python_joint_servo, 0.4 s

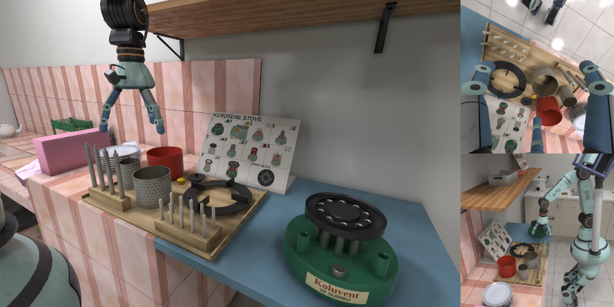R joints -21 2 126 -4 45 -67, 323 122 296, 0 0 -100, 0 100 0, 142, tips 0 -82 147, 71 41 147, -71 41 147. Torso joints 288. Base. Camera -5 -382 406, 79 53 -32, 56 -83 1
arm.servo_j([-0.364, 0.036, 2.201, -0.065, 0.792, -1.164])
arm.gripper.move(0.142)
arm.move_thumb(0.000, -0.082, 0.147)
arm.move_index(0.071, 0.041, 0.147)
arm.move_middle(-0.071, 0.041, 0.147)
torso.move(0.288)
base.move(0.000, 0.000, 0.000)

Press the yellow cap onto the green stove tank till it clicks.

arm.servo_j([-0.366, 0.035, 2.201, -0.064, 0.791, -1.162])
base.move(0.010, -0.014, 0.095)
